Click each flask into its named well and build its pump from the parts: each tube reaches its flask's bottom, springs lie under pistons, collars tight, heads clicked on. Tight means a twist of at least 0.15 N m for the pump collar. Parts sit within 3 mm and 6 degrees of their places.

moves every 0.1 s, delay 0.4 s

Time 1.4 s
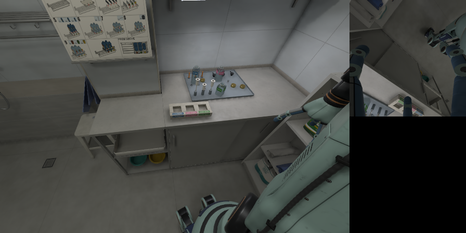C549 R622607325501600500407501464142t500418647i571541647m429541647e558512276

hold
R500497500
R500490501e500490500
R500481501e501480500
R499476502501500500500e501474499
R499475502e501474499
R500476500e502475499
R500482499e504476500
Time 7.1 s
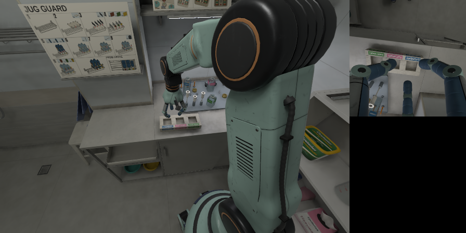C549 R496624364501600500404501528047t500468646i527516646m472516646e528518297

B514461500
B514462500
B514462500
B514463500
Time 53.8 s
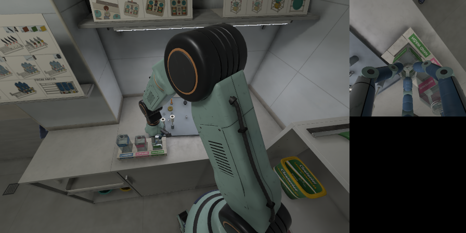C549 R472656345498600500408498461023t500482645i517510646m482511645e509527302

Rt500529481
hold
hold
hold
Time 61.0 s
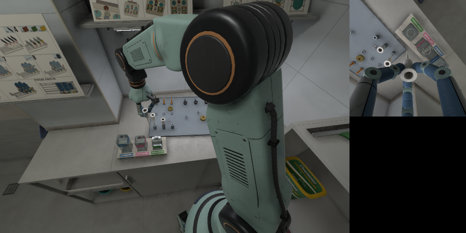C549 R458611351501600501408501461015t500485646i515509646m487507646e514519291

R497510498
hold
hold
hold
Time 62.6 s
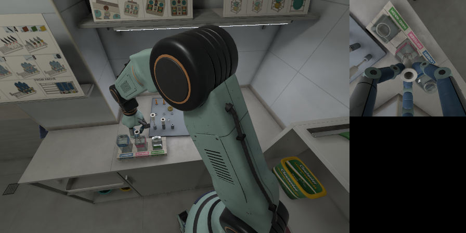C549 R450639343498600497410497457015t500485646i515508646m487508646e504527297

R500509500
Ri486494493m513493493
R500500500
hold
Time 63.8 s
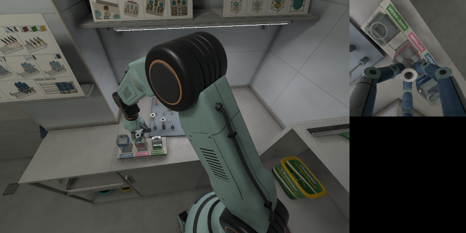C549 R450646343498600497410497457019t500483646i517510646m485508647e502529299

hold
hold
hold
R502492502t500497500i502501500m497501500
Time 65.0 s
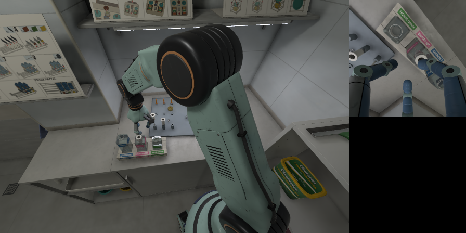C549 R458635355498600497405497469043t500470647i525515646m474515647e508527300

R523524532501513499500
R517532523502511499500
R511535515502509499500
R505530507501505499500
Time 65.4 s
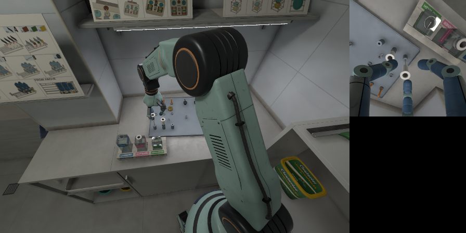C549 R474636375499600498400499492043t500470647i525515646m474515647e513532310

R502521502
R501510500501501500500
R500503499
R500500500500500500500
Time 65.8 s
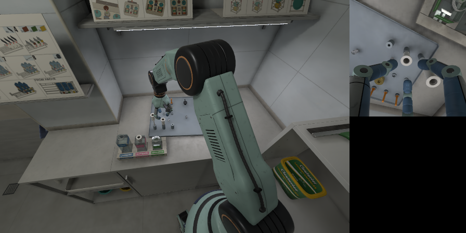C549 R479651382500600499400500505043t500470647i525515646m474515647e512539318

hold
hold
R499510500
R499520500
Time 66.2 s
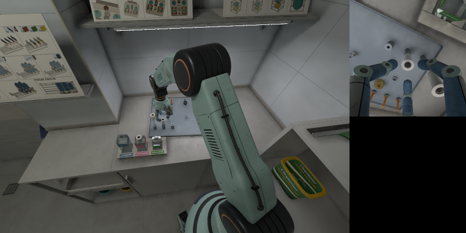C549 R479652382500600500400500505043t500470647i525515646m474515647e512540319

R499522500
R500519500
R500511500
hold
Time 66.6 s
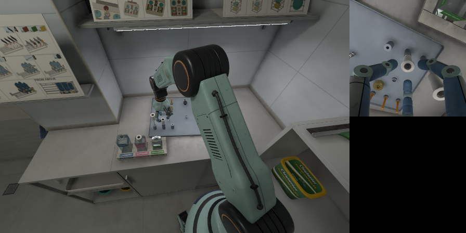C549 R479657382500600500400500505043t500470647i525515646m474515647e511542321

hold
Rt500506500i497498501m504498500
hold
Rt500506500i496498500m504498500
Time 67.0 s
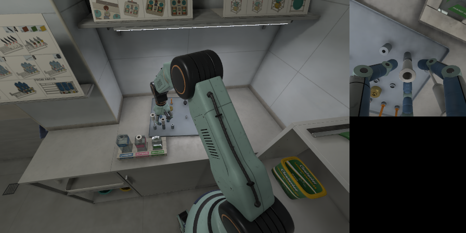C549 R479662382500600500400500505043t500471647i525515646m474515647e510545322

Rt500506500i495497500m504498500
Rt500506500i495497500m504498500
Rt500506500i495497500m504498500
Rt500506500i495497500m504497500
Rt500506500i495497500m504497500
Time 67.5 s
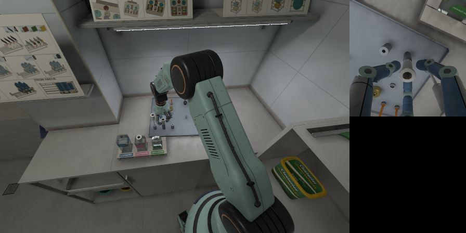C549 R479662382500600500400500505029t500479647i520512647m479512647e510545322

Rt500506500i495497500m505497500
Rt500501499i499499499m502499500
R500500500t500505497i494496496m506497497
Rt500509495i488493493m511494494
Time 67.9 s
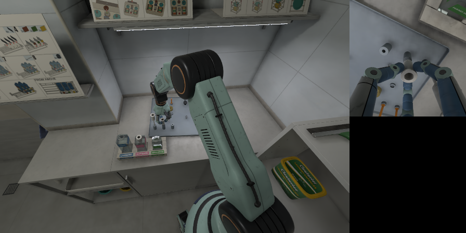C549 R479662382500600500400500505018t500486648i515509647m483509647e510545322

Rt500511495i487493493m512493493
Rt500508496i490495495m509495495
Ri490495495
hold
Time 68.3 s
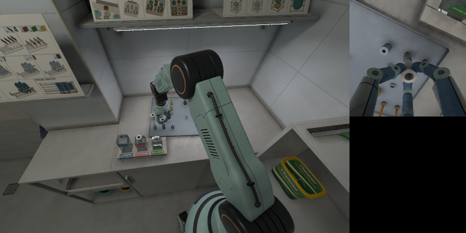C549 R479662382500600500400500505015t500487647i514508646m485509647e510545322

hold
R500490500
R500481500
R500476499
R499475497
R498473489500497500500
R496469479500493500500
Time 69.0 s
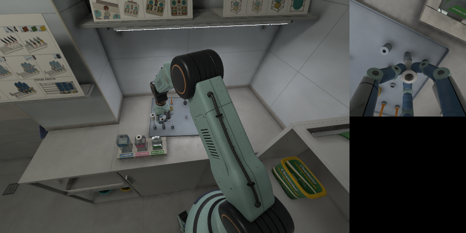C549 R479658382500600500400500505015t500487646i514508646m484509646e511543321

R494466465500490500500
R492465455499487500500i489495495m511494495
R491466450499486500500
R490471450499486500500t500509496i488494494m512493494
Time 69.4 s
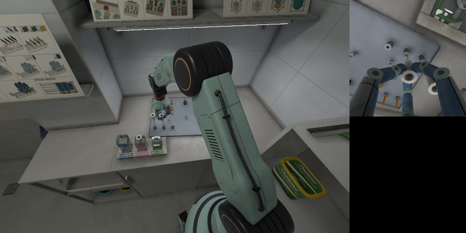C549 R478645377500600500400500500015t500487646i514508646m484509646e513535314

R491480455499489500500t500510495i486493493m514492492
R493488463499492499500
R496498476499495499500t500510495
R497505487499498500500t500508496i488494494m512493494
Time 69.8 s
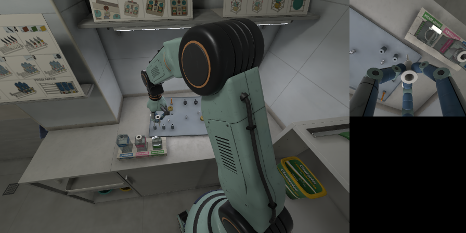C549 R474631357500600500402500480015t500487646i514508646m484509646e516521297

R498505495t500507497i489495495m511494495
R500502498i490495495m510495495
hold
Rm511495495
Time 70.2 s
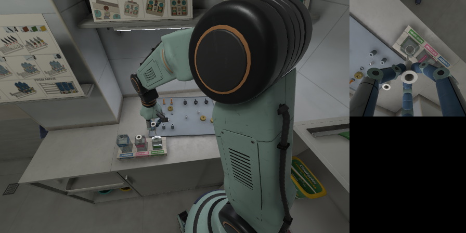C549 R472629346500600500404500473015t500488646i514508646m484508646e518518290

R500501500
R501507500500500502500
R503514501500500503500
R503522501
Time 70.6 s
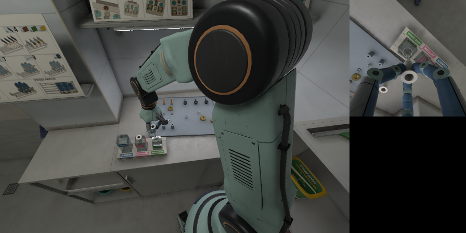C549 R472630345500600500404500473015t500487646i514508646m484509646e518518290

R501527500
R499526500
R500522500
R500516500
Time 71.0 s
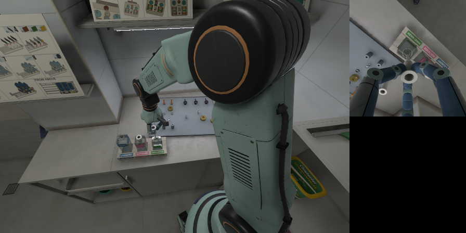C549 R473636345498600499404497473015t500487646i514508646m484509646e517519293

R500511500
R500509500
R500509500
R500511500
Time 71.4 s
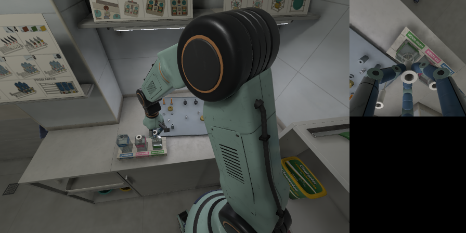C549 R472645345498600499404498473015t500487646i514508646m484509646e513522297

R500512500
R500508500
hold
hold
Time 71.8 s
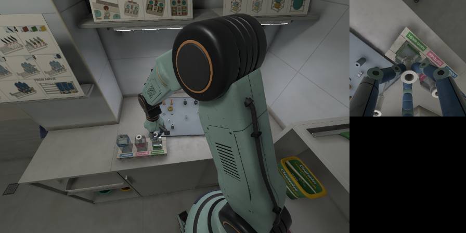C549 R472649345498600499404497473015t500487646i514508646m484509646e512524299

hold
Rt500503499i495498498m506497498
Rt500499500i499500500m501500500
Rt500498500i502501500m498501500
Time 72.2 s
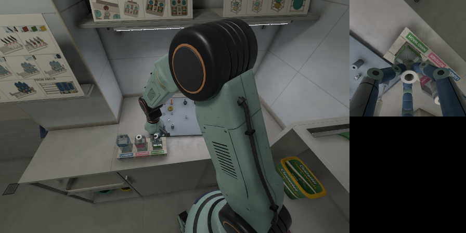C549 R472652345497600500404497473015t500487646i514508646m484509646e511525300

Rt500496500i503502500m497502500
Rt500488499i509505499m491505499
Rt500488500m492505500
Rt500492500i505503500m496503500
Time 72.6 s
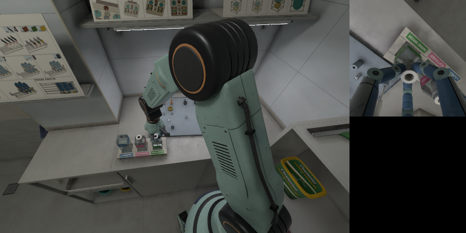C549 R472652345497600500404497473018t500486647i515509647m483509647e511525300

hold
Rm501499500
hold
hold
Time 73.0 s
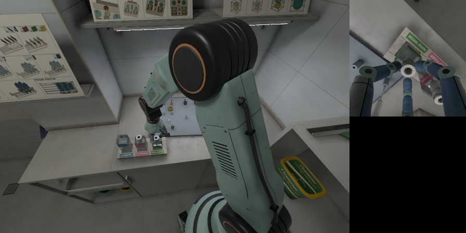C549 R472652345497600500404497473037t500474647i522513646m476514647e511525300

R500491503t500497500i503501500m498502500
R498482508500501500500m498502500
R495476521500504500500i502501500
R491475535500508499500
R488478548500510499500
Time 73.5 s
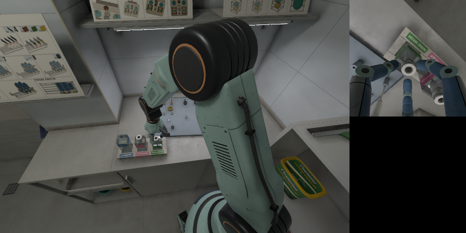C549 R473650345498600499404498473039t500472647i524514647m476514647e512525299

R486481556500511499500
R487489553500510499500
R489498545501509499500
R493506530501506499500
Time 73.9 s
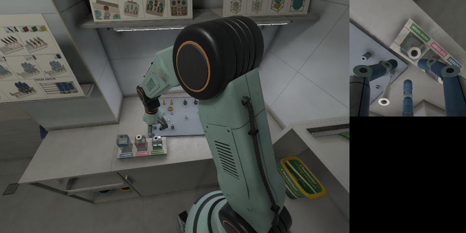C549 R470641357498600500402498481043t500470647i526515647m474515647e512527303

R496510517
R498507507
hold
R500500500
